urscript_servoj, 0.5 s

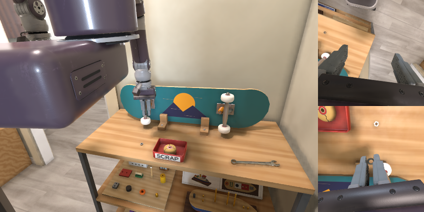R joints -5 65 29 69 -1 17 3, 473 -154 141, 0 0 -100, -5 100 0, 14. L joints -8 14 33 121 0 13 9, 328 150 351, 0 0 -100, 0 100 0, 94. Torso joints 928. Base. Camera -231 -328 495, 90 15 -41, 13 -99 -6
servoj([-0.0873, 1.1315, 0.5066, 1.2039, -0.0122, 0.3003, 0.0526]) # right
rq_move(217) # right
servoj([-0.1464, 0.2362, 0.5680, 2.1147, -0.0037, 0.2241, 0.1499]) # left
rq_move(0) # left
set_torso([0.928])
set_base([0.000, 0.000, 0.0000])

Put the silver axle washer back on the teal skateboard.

servoj([-0.1149, 0.9432, 0.3937, 1.2323, 0.0016, 0.5796, 0.0975]) # right
rq_move(229) # right
set_base([0.000, 0.000, -0.0002])
